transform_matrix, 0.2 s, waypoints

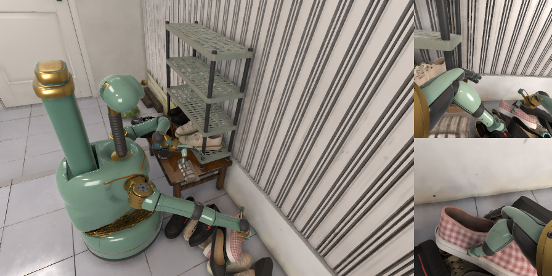R 483 -347 130, -11 61 -79, 65 -55 -52, 58, tips 11 4 104, 18 73 105, 3 76 105. L 344 -102 441, 19 -76 -62, -97 -24 0, 81, tips 13 16 100, 17 -95 101, 3 -94 103. Camera -5 -727 1150, 42 66 -62, 88 -47 9
right matrix: 0.751 0.651 -0.111 0.483 0.569 -0.553 0.608 -0.347 0.335 -0.520 -0.786 0.130; gripper: 0.058; thumb: 0.011 0.004 0.104; index: 0.018 0.073 0.105; middle: 0.003 0.076 0.105
left matrix: 0.149 -0.971 0.186 0.344 -0.599 -0.238 -0.764 -0.102 0.786 0.002 -0.618 0.441; gripper: 0.081; thumb: 0.013 0.016 0.100; index: 0.017 -0.095 0.101; middle: 0.003 -0.094 0.103

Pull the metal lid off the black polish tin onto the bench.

right matrix: 0.753 0.648 -0.112 0.483 0.569 -0.556 0.606 -0.348 0.331 -0.520 -0.787 0.131; gripper: 0.044; thumb: 0.016 0.055 0.087; index: 0.017 0.039 0.097; middle: 0.004 0.054 0.101
left matrix: 0.149 -0.971 0.186 0.344 -0.599 -0.238 -0.764 -0.102 0.787 0.002 -0.617 0.441
